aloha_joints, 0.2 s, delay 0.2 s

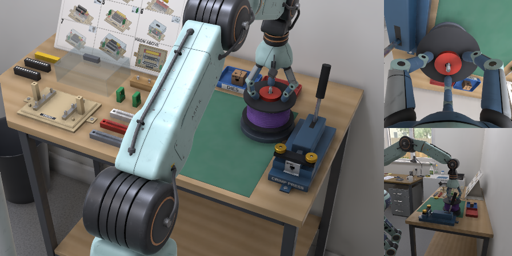R joints 24 49 59 4 64 -80, 586 -259 117, 1 0 -100, 57 82 1, 65, tips 0 -41 147, 35 20 146, -35 20 147. Torso joints 283. Base. Camera -693 -142 1024, 78 5 -63, 6 -100 0
[0.412, 0.863, 1.036, 0.065, 1.115, -1.402, 0.46, 0.000, -0.041, 0.147, 0.035, 0.020, 0.146, -0.035, 0.020, 0.147, 0.283, 0.000, 0.000, 0.000]

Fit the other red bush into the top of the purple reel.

[0.409, 0.830, 1.042, 0.064, 1.143, -1.396, 0.40, 0.000, -0.035, 0.146, 0.028, 0.017, 0.146, -0.028, 0.016, 0.146, 0.283, 0.000, 0.000, 0.000]
